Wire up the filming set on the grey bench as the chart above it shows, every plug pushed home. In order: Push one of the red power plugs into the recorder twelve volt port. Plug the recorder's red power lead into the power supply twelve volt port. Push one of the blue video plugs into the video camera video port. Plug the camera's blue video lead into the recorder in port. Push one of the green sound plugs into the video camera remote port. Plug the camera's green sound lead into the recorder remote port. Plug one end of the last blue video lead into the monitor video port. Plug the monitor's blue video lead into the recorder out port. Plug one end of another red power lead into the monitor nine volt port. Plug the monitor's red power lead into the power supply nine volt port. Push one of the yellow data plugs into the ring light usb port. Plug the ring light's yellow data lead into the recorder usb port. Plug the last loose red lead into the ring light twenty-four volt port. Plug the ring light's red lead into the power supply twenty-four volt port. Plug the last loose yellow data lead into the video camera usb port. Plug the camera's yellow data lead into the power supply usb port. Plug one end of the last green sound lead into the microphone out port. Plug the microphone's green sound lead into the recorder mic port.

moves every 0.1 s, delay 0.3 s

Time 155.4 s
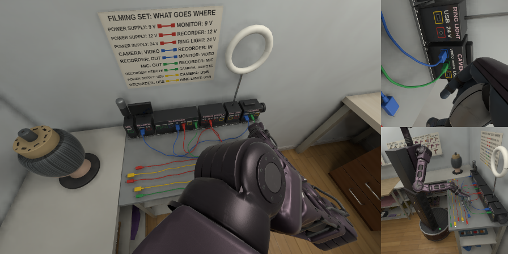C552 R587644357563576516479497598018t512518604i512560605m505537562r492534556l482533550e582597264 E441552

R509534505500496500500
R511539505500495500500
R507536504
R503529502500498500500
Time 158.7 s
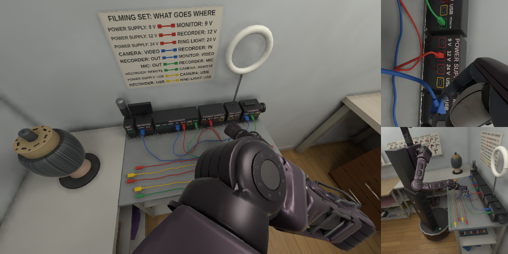C552 R557643358542576549426498568008t512524605i513551606m505538553r492535548l482535544e586592265 E441552

R444501500500483501500
R444500500500482501500
R444500500500482500500
R444501501500482500500
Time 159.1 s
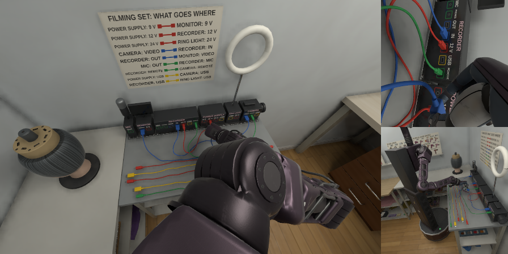C552 R531643358527576559410498544008t512524605i513551606m505538553r492536547l482535543e584595275 E441552

R444501501499482500500
R445501501499482500500
R449505504500482501500
R457513509500483501500
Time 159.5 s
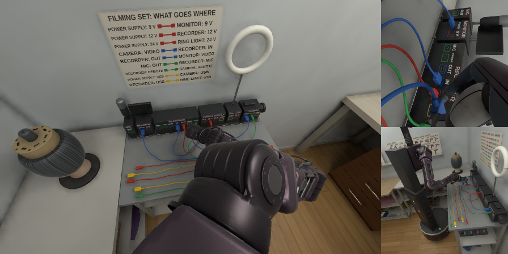C552 R510644357513576563403498524008t512524605i513551605m505538553r492536547l482535543e579597290 E441552

R469519514499484500500
R484524518499486500500
R494523520500490501500
R498517519500494501500
